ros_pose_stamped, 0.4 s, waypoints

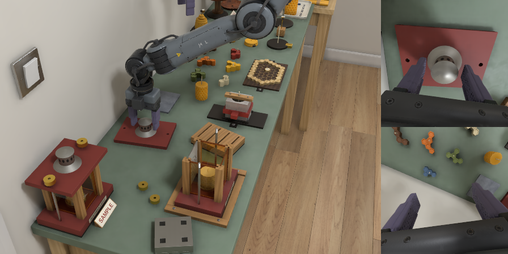R 218 -326 268, 0 0 -100, 0 100 0, 94. L 452 6 45, 0 0 -100, -80 59 0, 64. Base. Camera 639 1112 869, -23 -76 -60, -96 29 0
right_pose: {position: {x: 0.2180, y: -0.3257, z: 0.2683}, orientation: {x: 0.000, y: 1.000, z: 0.000, w: 0.000}}
right_gripper: {position: 0.0940}
left_pose: {position: {x: 0.4521, y: 0.0060, z: 0.0448}, orientation: {x: -0.451, y: 0.893, z: 0.000, w: 0.001}}
left_gripper: {position: 0.0640}
base: {forward: 0.0000, left: 0.0000, turn_left: 0.000}

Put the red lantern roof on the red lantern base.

right_pose: {position: {x: 0.2179, y: -0.3255, z: 0.2683}, orientation: {x: 0.000, y: 1.000, z: 0.000, w: 0.000}}
left_pose: {position: {x: 0.4524, y: 0.0058, z: 0.0414}, orientation: {x: -0.451, y: 0.892, z: 0.002, w: -0.001}}
left_gripper: {position: 0.0327}
